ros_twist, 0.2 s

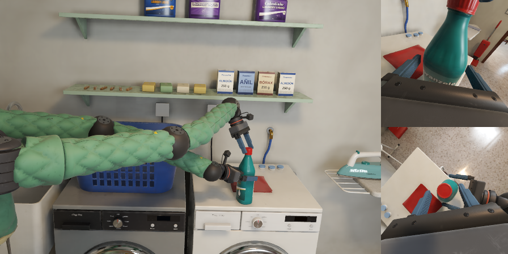R 1126 -308 262, 9 -49 -87, -98 -19 0, 66. L 1123 -314 141, 94 -24 -25, -24 -97 0, 110. Camera -181 -1146 786, 71 65 -27, 68 -73 4

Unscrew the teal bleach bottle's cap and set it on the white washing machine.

right_twist: {linear: {x: 0.000, y: -0.020, z: -0.024}, angular: {x: 0.00, y: 0.00, z: 0.00}}
right_gripper: {position: 0.066}
left_twist: {linear: {x: 0.042, y: -0.012, z: -0.005}, angular: {x: 0.00, y: 0.00, z: 0.00}}
left_gripper: {position: 0.110}
